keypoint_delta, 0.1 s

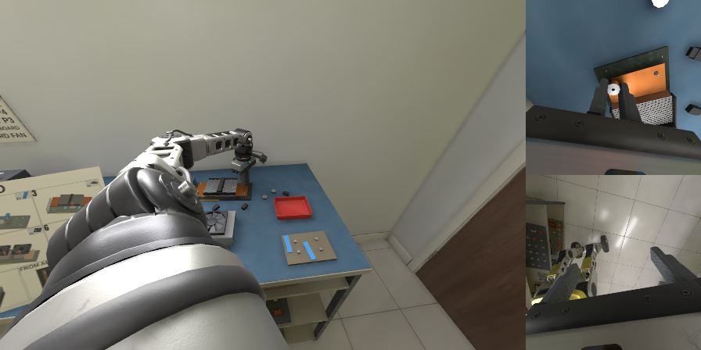R 394 218 -258, 0 100 0, 54 0 -84, 110. L -78 478 620, 0 100 0, -50 0 -86, 18. Base. Head 57 36. Camera 1360, 0 58 81, 100 0 0

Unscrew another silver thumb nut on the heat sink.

L500500500518500512481500487 B500500500 E499500
